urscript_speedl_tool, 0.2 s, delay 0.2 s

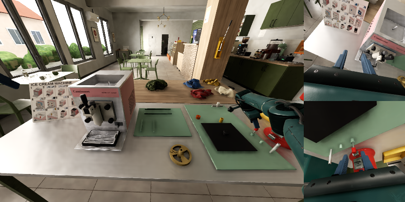R 626 429 465, 55 82 -17, 29 0 96, 39. L -471 118 303, -13 77 63, 98 0 20, 43. Base. Camera 530, 0 50 86, 100 0 0

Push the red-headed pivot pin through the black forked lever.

speedl(in_tool([0.002, -0.003, 0.052, 0.00, 0.00, 0.00]), a=5) # right
rq_move(165) # right
speedl(in_tool([0.000, 0.000, 0.000, 0.00, 0.00, 0.00]), a=5) # left
rq_move(155) # left
set_base([0.000, 0.000, 0.00])
